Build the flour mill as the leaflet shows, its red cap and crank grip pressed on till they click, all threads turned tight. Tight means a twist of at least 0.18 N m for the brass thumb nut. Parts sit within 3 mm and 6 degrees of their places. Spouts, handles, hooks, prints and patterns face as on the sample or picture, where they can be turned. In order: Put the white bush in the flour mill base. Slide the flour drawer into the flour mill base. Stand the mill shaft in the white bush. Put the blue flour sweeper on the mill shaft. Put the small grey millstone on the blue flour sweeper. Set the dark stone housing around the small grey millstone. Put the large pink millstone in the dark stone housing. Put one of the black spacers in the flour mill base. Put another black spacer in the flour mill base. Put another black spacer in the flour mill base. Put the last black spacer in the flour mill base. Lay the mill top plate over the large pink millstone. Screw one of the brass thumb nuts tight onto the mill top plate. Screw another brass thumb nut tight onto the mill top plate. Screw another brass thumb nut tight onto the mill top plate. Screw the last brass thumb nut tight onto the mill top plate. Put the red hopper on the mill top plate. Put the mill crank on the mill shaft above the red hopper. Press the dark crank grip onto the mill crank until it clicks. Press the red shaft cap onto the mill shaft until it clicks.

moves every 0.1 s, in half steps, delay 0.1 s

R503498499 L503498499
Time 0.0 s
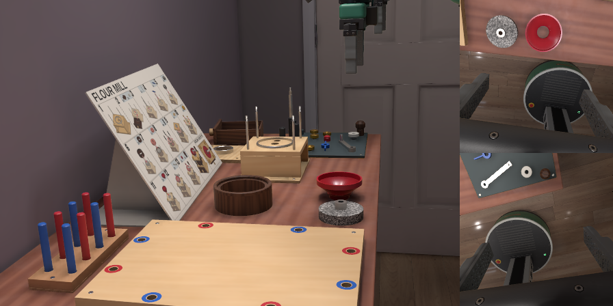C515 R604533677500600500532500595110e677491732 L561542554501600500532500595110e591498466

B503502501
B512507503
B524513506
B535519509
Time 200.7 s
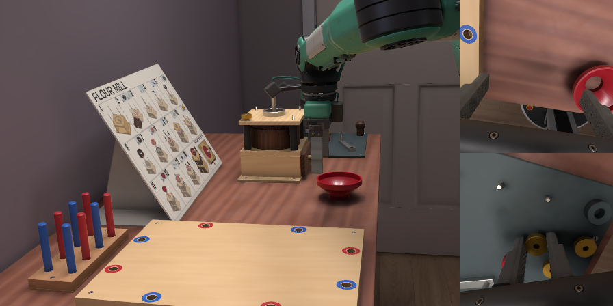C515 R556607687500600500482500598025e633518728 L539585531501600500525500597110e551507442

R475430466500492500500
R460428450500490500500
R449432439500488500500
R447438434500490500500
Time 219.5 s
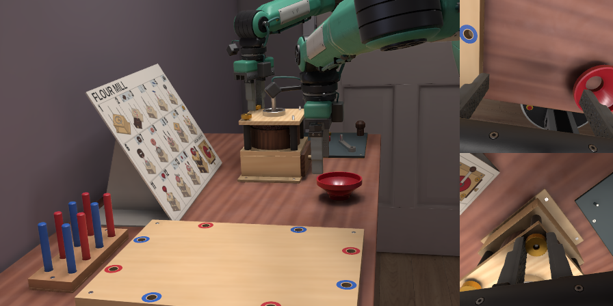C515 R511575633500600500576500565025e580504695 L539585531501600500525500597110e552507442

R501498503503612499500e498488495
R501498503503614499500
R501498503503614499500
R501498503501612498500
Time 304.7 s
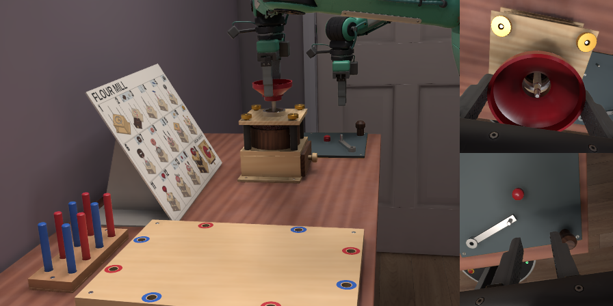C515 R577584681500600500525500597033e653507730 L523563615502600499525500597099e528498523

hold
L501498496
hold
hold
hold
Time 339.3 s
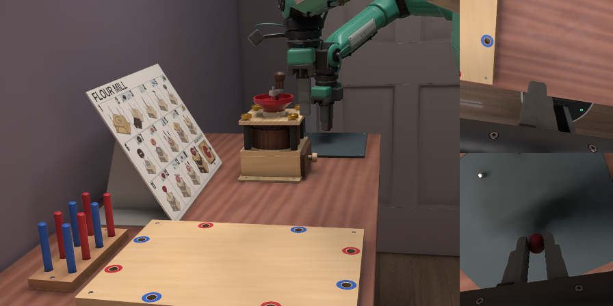C515 R564599675499600501557500582019e634512728 L532560533501600500525500597000e554490443

R483424424e446470485 L501498498
R478426418e435468479
R474430419e430468475
R470432419e426468469
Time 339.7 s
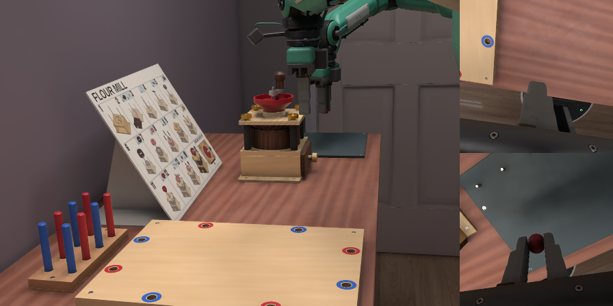C515 R560583659500600501557499582019e624506725 L532560533501600500525500597000e554489443

R463432421e421464460
R457436423e420466453
R453438423e423466450
R448440426e423468444
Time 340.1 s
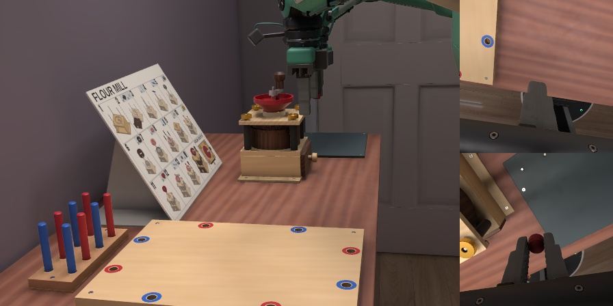C515 R551569642500600501557499582019e608499717 L532560533501600500525500597000e554489443

R442442430e428468442
R438444435
R431448436
R427454439
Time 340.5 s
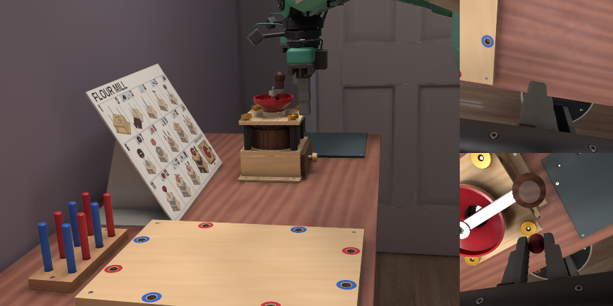C515 R538557627500600501557499582019e593491705 L532560533501600500525500597000e554489443

R430462449
R439470459
R456480474
R474488485
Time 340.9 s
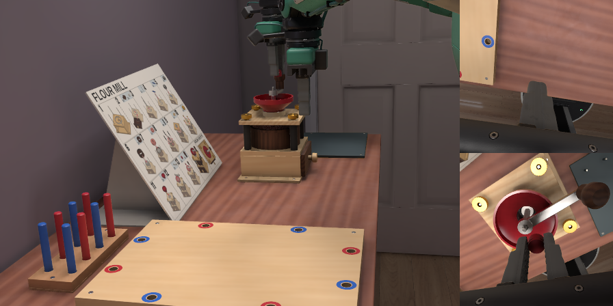C515 R524550617500600501557499582019e581488692 L532560533501600500525500597000e554489443

R489494496
hold
hold
hold
hold
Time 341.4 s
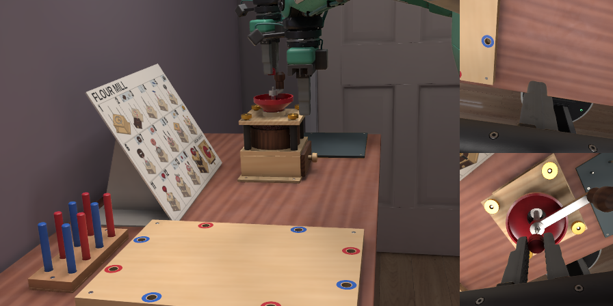C515 R521549616500600501557499582019e579488689 L532560533501600500525500597000e554489443

hold
R504500501
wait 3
R504508501
R504520501e495504496
R504530501
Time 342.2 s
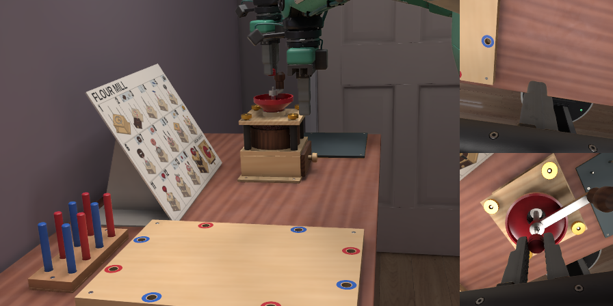C515 R521550616500600501557499582019e579489689 L532560533501600500525500597000e554489443

R504532500501500503500
R504528500
R504516500
R504506501
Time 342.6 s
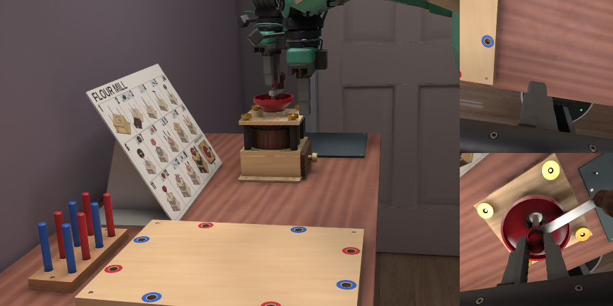C515 R521557615499600501557499582019e578490689 L532560533501600500525500597000e554489443

hold
hold
R502504501
R502510501
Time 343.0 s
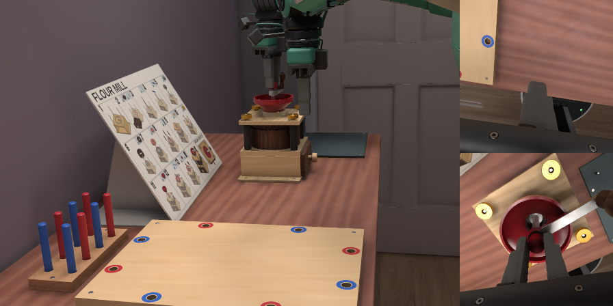C515 R522558615499600501557500582019e578491689 L532560533501600500525500597000e554489443

R502514501
R502516501
R502522501
R501528503
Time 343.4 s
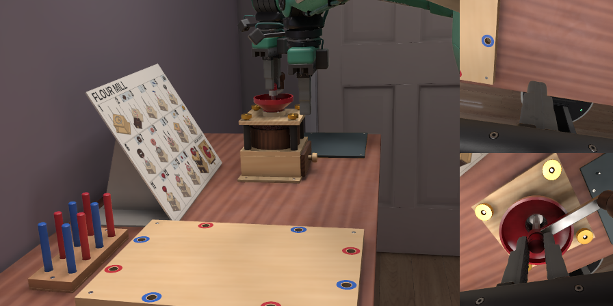C515 R522559615498600501557500582019e578492689 L533560533500600500525500597000e554489443

R503534503
R503538503
hold
hold
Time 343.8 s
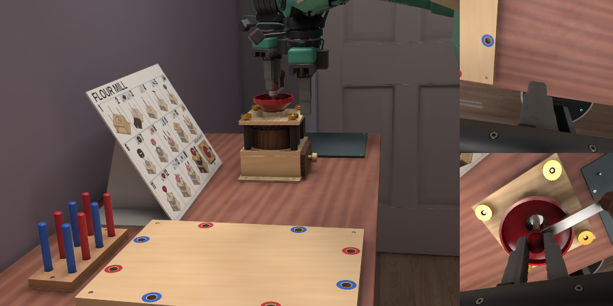C515 R522559615498600501557500582019e577492689 L533560532500600500525500597000e554489443

R504526501
R504516501
R504508501
R504502501
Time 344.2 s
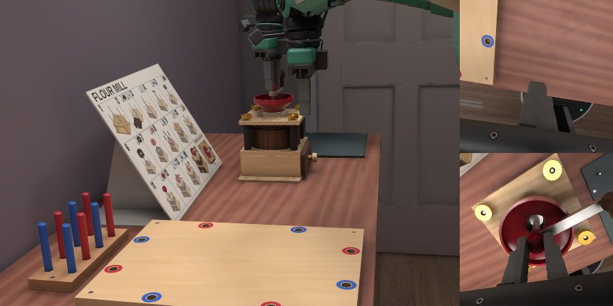C515 R521559615498600501557500582019e577492689 L532560533501600500525500597000e554489443

R504500501
hold
hold
hold
R504500501501500498512
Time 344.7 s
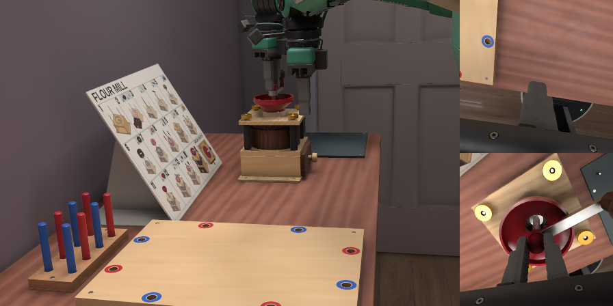C515 R521559615498600501557500582019e578492689 L532560533501600500525500597000e554489443

hold
hold
hold
hold
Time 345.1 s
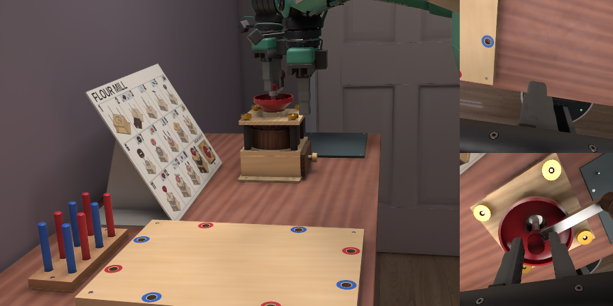C515 R522559615499600502557499582031e577492689 L532560533501600500525500597000e554489443

hold
R502488501 L502498501500500500540
R502476501 L502498501500500500540
R504464501 L502498501500500500540
R507458503 L504498501500500500531
R526458510
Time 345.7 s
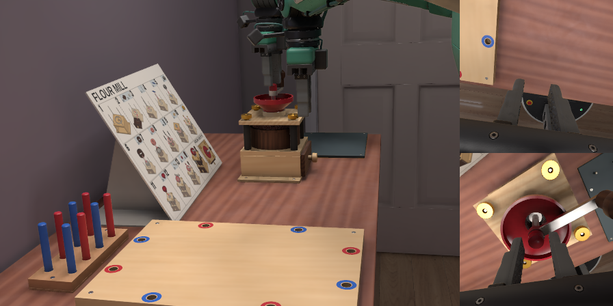C515 R522555616499600502557499582031e578490689 L532560533501600500525500597040e554489443

R549464517e528478526
R571468526e542478540
R585468529e550482548
R585472529e552488548
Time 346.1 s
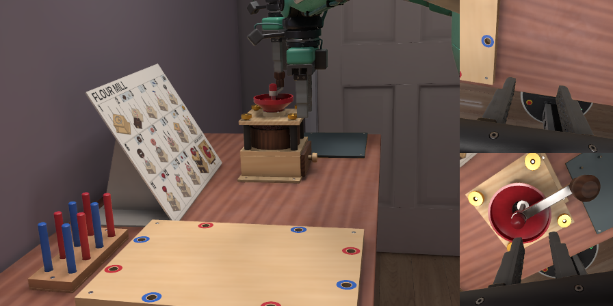C515 R530547619499600502557499582031e584485694 L532560533501600500525500597050e554489443

R573476527e545492539
R553482519e532496528
R532488511e519496516
R516494504
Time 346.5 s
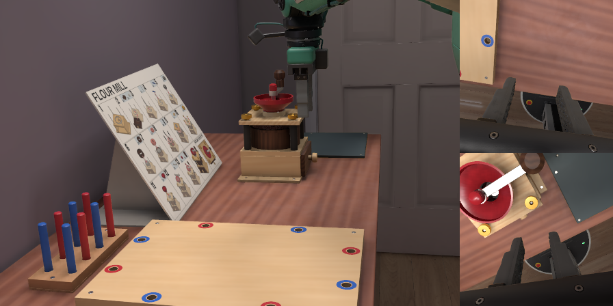C515 R545542624499600502557499582031e594483703 L532560533501600500525500597050e554489443

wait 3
R502500501
hold
L501498503
hold
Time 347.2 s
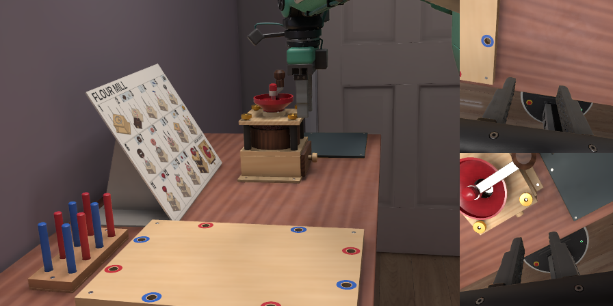C515 R547542624499600502557499582031e595483703 L532560533501600500525500597050e554489443

hold
hold
hold
hold
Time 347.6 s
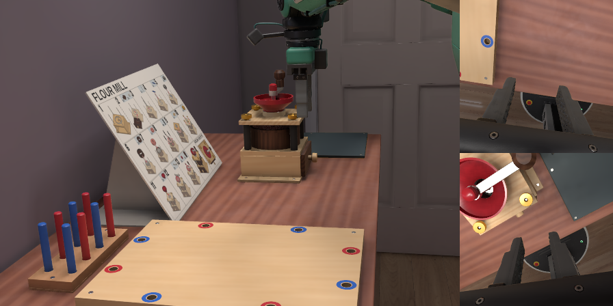C515 R547542624499600502557499582031e595483703 L532560533501600500525500597050e554489444

hold
hold
hold
hold
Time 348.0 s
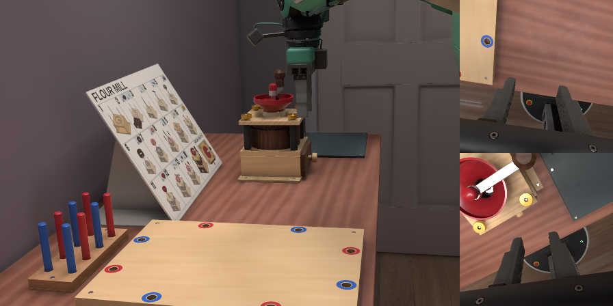C515 R547542624499600502557499582031e595483703 L532560533501600500525500597050e554489444

done
